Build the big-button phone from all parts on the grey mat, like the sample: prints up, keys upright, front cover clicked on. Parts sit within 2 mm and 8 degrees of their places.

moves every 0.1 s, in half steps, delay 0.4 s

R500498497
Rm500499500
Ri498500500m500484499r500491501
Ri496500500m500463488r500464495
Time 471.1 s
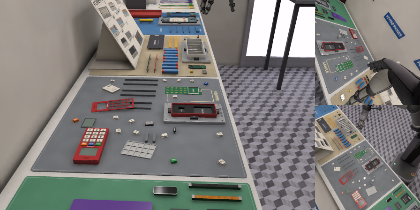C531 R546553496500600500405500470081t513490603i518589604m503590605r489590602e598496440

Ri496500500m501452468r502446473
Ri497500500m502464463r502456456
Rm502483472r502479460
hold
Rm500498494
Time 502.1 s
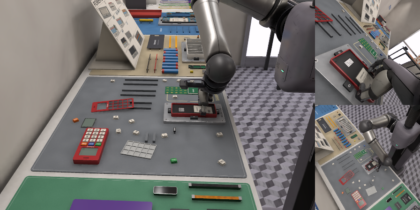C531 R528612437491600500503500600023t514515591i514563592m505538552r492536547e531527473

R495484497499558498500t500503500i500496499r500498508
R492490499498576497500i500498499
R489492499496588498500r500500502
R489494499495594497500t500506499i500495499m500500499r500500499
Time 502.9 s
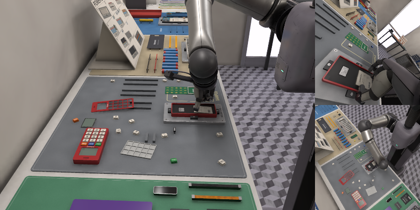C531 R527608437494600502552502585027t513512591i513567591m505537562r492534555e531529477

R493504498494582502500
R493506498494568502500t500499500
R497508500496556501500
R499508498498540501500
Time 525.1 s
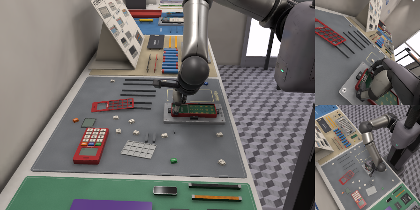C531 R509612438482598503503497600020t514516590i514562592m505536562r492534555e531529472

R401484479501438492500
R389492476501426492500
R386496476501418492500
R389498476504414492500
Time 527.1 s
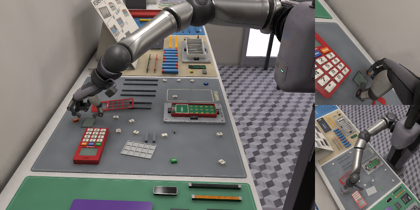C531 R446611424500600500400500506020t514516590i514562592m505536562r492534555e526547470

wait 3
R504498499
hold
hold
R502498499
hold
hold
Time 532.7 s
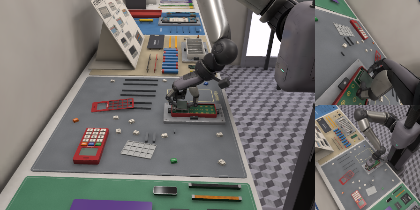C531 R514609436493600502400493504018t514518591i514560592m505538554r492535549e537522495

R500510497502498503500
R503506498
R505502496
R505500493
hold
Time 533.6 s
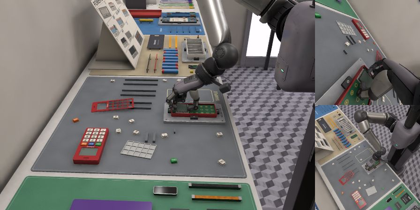C531 R514611435491600504400491502018t514518591i514560592m505538554r492535549e536523492

R500500500498500497500
R499500498499500498500
hold
hold
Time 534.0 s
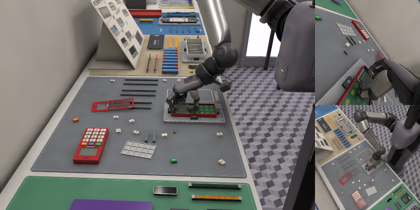C531 R514611435492600500400492502018t514518591i514560592m505538554r492535549e536524495

hold
Rt500502499i500498499
Rt501500500i500499500
Rt500498500i500502500
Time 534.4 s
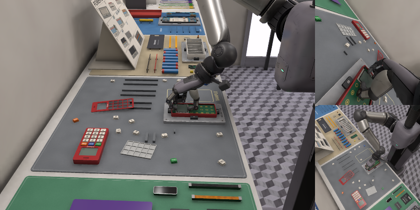C531 R514612435493600499400493502018t514518591i514560592m505538554r492535549e536524495

Rt500497500i500503500
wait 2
R502498499
hold
R499488496m500499503r500499502
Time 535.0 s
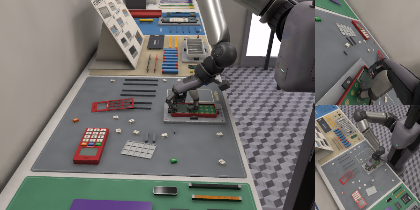C531 R514612435493600499400493502020t514517591i514561592m505538554r492535549e536524495

R493472488500502500500t500501500m500500505r500499504
R475462466499506498500m500499506r500499505
R450468435500510497500m500500505r500500504
R427480402501514494500r500500503
R410492377501520494500e466530387
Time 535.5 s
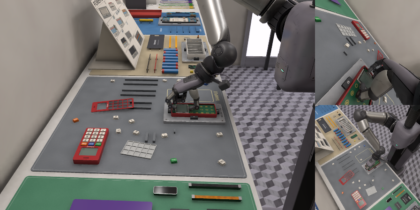C531 R514610435493600499400493503022t514515591i514563592m505537557r492534551e537523495

R404496370501522494500m500500501e467544378
R406498373501522494500
R417504387501520494500
R432514406499516496500
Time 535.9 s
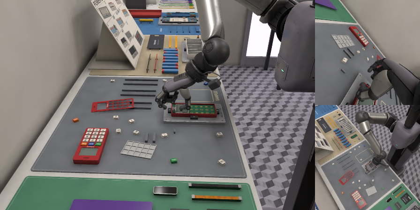C531 R503606421496600500401496510021t514516591i514563592m505537562r492534555e534523483

R451524432499510498500
R472532461498506501500
R488530484
R496520495
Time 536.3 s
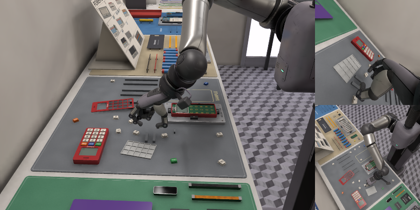C531 R488607401500600500403500523021t514516591i514563592m505537562r492534555e530532463

hold
hold
hold
hold
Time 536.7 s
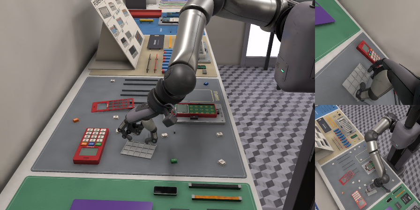C531 R484611396500600500403500525021t514516591i514563592m505537562r492534555e530538456

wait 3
R502506499t500504500i500495500
R502512499t500505500
R502518496502500499500i500495500
R502520496i501495500
R503520498t500502500
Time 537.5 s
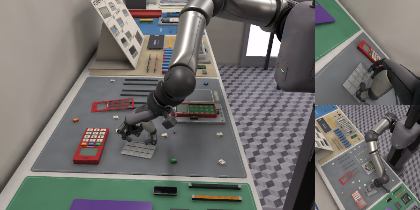C531 R484612396500600500403500525020t514517591i514562592m505537562r492534555e530538456

R502518499
R500512500t501503500
Rt500499499i500499499
Rt500501499i500496499m500500499r500500499
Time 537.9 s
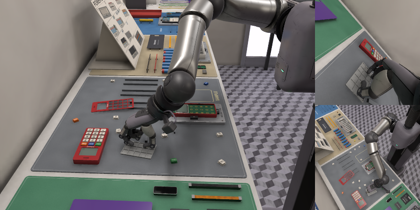C531 R484615395500600500403500525013t514521591i514556592m505537562r492534555e530539455

Rt500502499i500496499m500500497r500500497
hold
Rt501503499i501496499m500500497
Rt501503499i501496499m500500497r500500498
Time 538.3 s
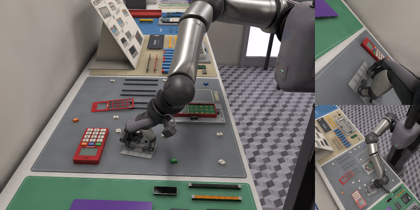C531 R484617395500600500403500525010t514523590i515554591m505537562r492534555e530541455

R503496500t501504499r500500498
R503480500t500504499i500496499m500500497r500500498
R504460502500502500500t500504498i501495498r500500498
R510444510500518500500t500505498m500500498r500500498
R523440520500536500500m500500498r500501498
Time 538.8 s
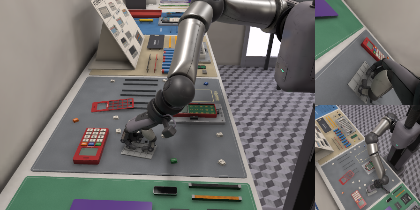C531 R484617395500600500403500525006t515525590i515550591m506537558r492534552e530541455

R535454531500556500500
R543470538499570498500
R545486541499578498500m500501499r500501499
R545494541499582498500
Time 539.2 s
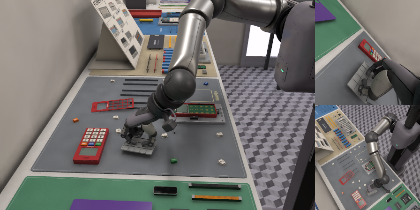C531 R485611396500600500405500530006t515525590i516550591m506537555r492534549e531536456

R543496538500582500500
R541498536500582500500
R540498534500582500500
R540500534499582498500
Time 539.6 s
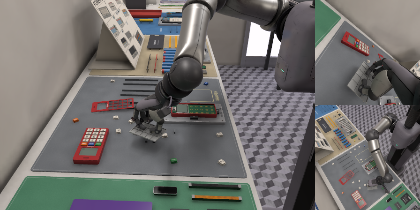C531 R491606402501600499421501561006t515525590i516550591m506537554r492535548e531534455

R537500534499582498500
R537500534500582500500
R537500534500582500500
R537500534500582500500
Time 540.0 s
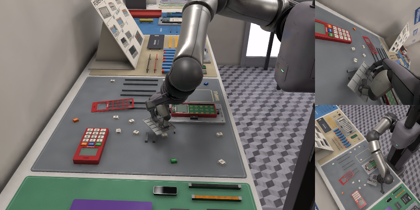C531 R499605409500600498464502593006t515525590i516550591m506538553r492536548e531536454

R539498533498584501500
R539498533498584501500
R539498533498582501500
R539500533500582500500
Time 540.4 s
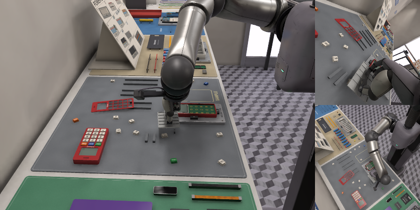C531 R505606414499600498506502600006t515525590i516550591m506538553r492536548e530538456

R539500536500582500500
R540500537500582500500
R543498538498582501500
R546498538500582500500
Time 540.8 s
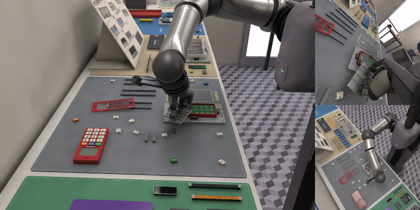C531 R512606420497600497557504582006t515525590i516550591m506538553r492536548e528538466

R546498538500578500500
R543500538500570500500
R540502534501560502500
R537506530500548500500
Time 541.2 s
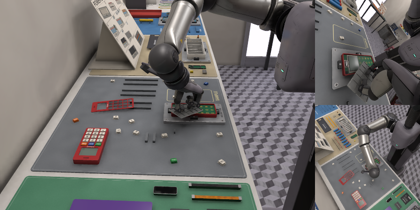C531 R518606427496600498589505545006t515525590i516550591m506538553r492536548e528537479

R529512523500532500500
R521518517
R512516508
hold
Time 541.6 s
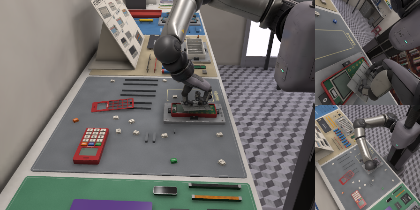C531 R525606433495600501600505506006t515525590i516550591m506538553r492536548e531535493

hold
hold
hold
hold
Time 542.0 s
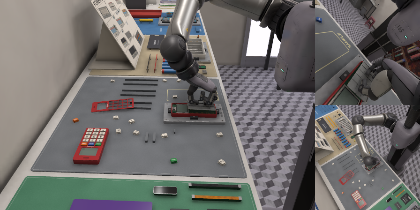C531 R529609436495600501600505496006t515525590i516550591m506538553r492536548e532535496

hold
R502504499497504500500
R502510499496508501500
R503512500
R503510500
hold
R504502499
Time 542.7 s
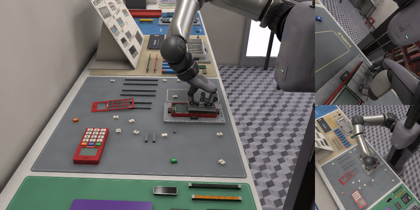C531 R529609436495600500600505495006t515525590i516550591m506538553r492536548e532535496

R506500501
hold
R504500502502500499500
R503502500505500496500
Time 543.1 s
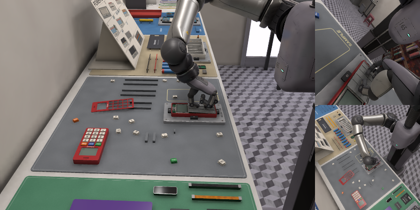C531 R529611436495600499600505492006t515525590i516550591m506538553r492536548e532536498

R502504499508500494500
R500506497509500493500
hold
hold
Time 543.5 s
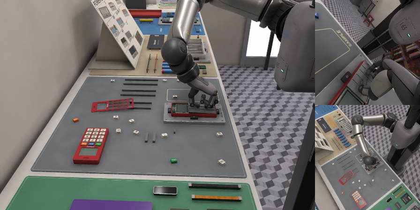C531 R529611437495600500600505492006t514525591i516550591m506538553r492536548e532536498

hold
Rt501504498i500496498
Rt500501499i500499499
Rt500499500i500501500
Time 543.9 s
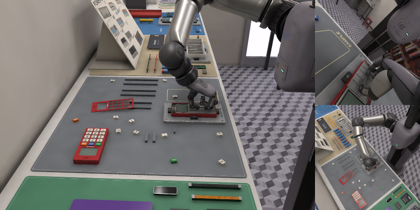C531 R529612437499600504600502492006t514525591i516550591m506538553r492536548e531537495

Rt500497500i500502500
Ri500503500
Rt500499500i499504500m500499503r500499503
R502498499m500500505r500499504
Rt500501500m500500505r500499505
R502496499m500500504
R502482503500502500500
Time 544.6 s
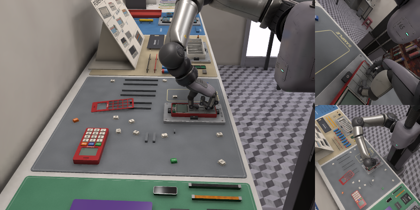C531 R529612437499600504600502492010t514522591i516553591m506537554r492535548e531537495

R504466515500504500500m500499502r500500501
R509462544500514500500m500500502r500499502
R516468577499524498500m500500502
R522482611497536500500
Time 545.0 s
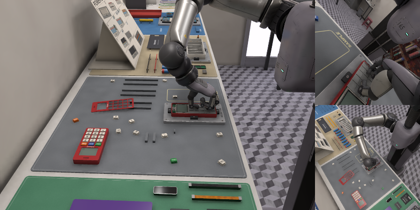C531 R529612437499600504600502492010t514523591i515555591m506537559r492534553e531537495

R525490631497546500500m500500501r500500501
R527496640497552500500
R527498640497554500500
R528500631497550500500
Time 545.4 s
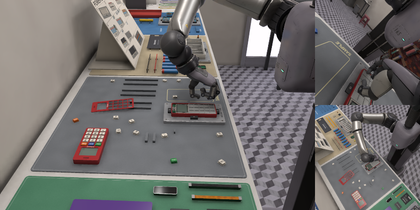C531 R531606448499600503598501480010t514523591i515555591m506537561r492533555e538533508

R526502620499544498500
R522510598499534498500
R516520577500524500500
R509528549500514500500
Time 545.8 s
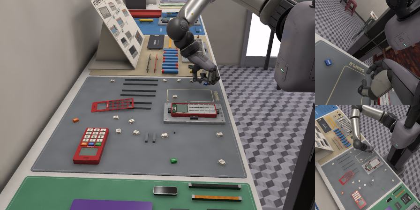C531 R536606472499600500587501451010t514523591i515555591m506537562r492534555e559537532

R504530527503508500500
R500520510
hold
R500502497500500500500
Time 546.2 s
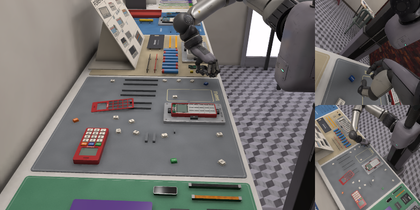C531 R539608487500600499578500437010t514523591i515555591m506537562r492534555e575544541

R500500497
hold
hold
hold
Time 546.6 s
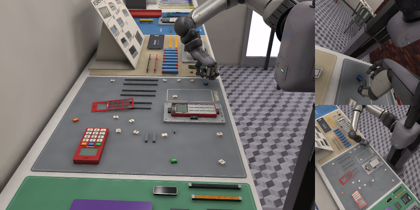C531 R539611488500600500577500436010t514523591i515555591m506537562r492534555e576545541

R503512500500498500500t500501500i500499500
R504522502502496499500t500504499i500497499m500500499r500500499
R504528502502496499500t500501500i500499500m500500501r500501500
R503524500t500503499i500498499m500500499r500500499
Rt500501500i500499501m500500501r500500501
R502506499i500499500
Rt500503499i500496499m500500498r500500498
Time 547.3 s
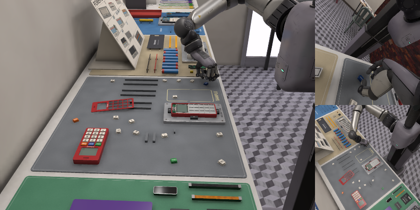C531 R539614488500600500578500437007t514525590i515553591m506537562r492534555e575545541

Rt500499500i500499500m499500500r499500500
Rt500502499i500497499m500500499r500500499
Rt500502501i500497501m500500502r500500501
Rt500503501i500496501
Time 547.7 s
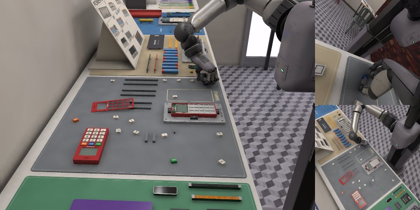C531 R539616489500600500578500438005t514527590i515552591m506537562r492534555e574545541

Rt500503501i500496501m500500501r500500501
Rt500500499i500499499
R499496498t501502498i501498498m500500498r500500498
R499480496500498500500m500500497
R498460491500496503500t500504499i500497499
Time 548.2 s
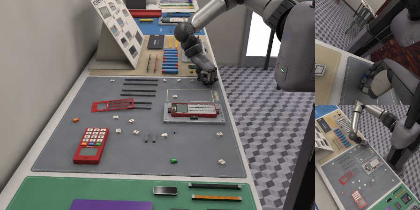C531 R539616489500600500578500438001t514528591i515548592m505536562r492534555e574545541

R490444465499488506500i500497499m500500497r500500498e487482493
R479442435499478508500r500500498
R465456398499464511500m500500498
R456478374498456514500m500500498r500501498
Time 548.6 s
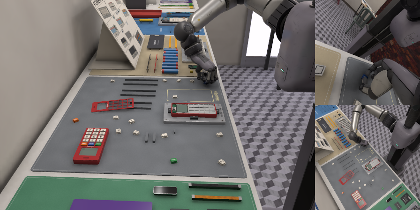C531 R539613488500600500579500438002t515528590i516548592m505537560r492534553e574545541

R452494359497452515500
R452500357492450516500
R456500361491452515500
R459500372491458515500
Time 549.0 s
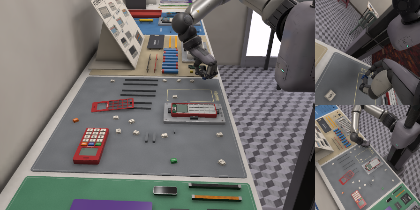C531 R534606474494600499588505453001t514529591i515549592m506537557r492534551e562537533

R463502389493466511500
R469504407493476508500
R479512435497484505500
R488518459
